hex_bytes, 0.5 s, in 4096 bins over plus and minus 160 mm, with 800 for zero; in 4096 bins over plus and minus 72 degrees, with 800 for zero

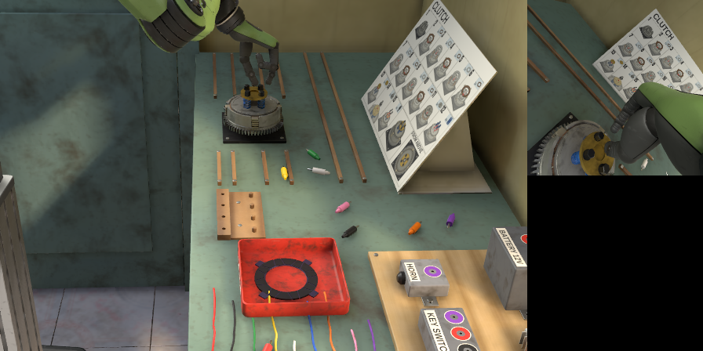R 16 693 1521, 9 98 -19, 98 -5 20, 6, tips 14 32 124, 15 62 125, 7 44 68, -10 40 63. Base. Camera 814, 2 53 85, 100 -3 0

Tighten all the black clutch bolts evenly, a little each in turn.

8957F8892714739488EE78108008008008008007F87FF83880080180E800800800
